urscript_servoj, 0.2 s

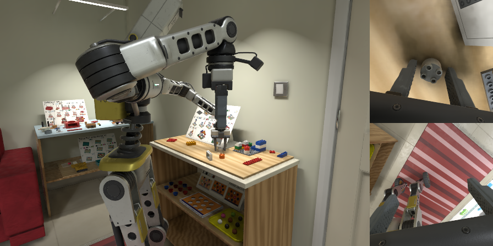R joints 104 75 -81 117 -76 109 -136, 349 -331 350, 0 0 -100, 0 -100 0, 110. L joints 75 70 -109 86 86 -57 114, 398 439 31, 0 0 -100, 100 9 0, 46. Torso joints 482. Base. Camera 315 -889 442, -10 98 -18, 100 10 -2
servoj([1.8212, 1.3165, -1.4132, 2.0389, -1.3245, 1.8950, -2.3732]) # right
rq_move(0) # right
servoj([1.3083, 1.2211, -1.9010, 1.5068, 1.5042, -0.9916, 1.9870]) # left
rq_move(148) # left
set_torso([0.482])
set_base([0.000, 0.000, 0.0000])

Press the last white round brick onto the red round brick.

servoj([1.3073, 1.2221, -1.8995, 1.5046, 1.5102, -0.9905, 1.9807]) # left
set_base([0.000, 0.000, -0.0001])
